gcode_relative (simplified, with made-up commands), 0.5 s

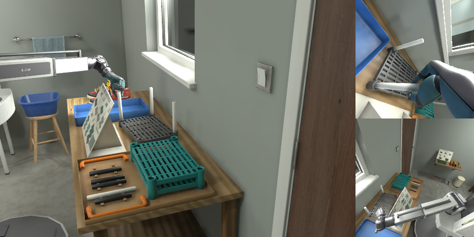R 650 341 199, -4 -52 -85, 99 -12 2, 2, tips 15 32 122, 16 66 123, 7 33 78, -8 30 70, -18 31 62. Base. Camera 618 -1507 738, 19 91 -36, 98 -21 -2

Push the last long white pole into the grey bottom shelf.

G91 G1 X-0.2 Y0.1 Z-0.9 A0.0 B0.0 C0.0 S12.3
M100 (thumb) -0.2 -7.5 0.2
M100 (index) -0.6 6.3 0.2
M100 (middle) 0.0 1.6 4.2
M100 (ring) 0.2 0.2 5.9
M100 (little) -0.1 0.8 4.6
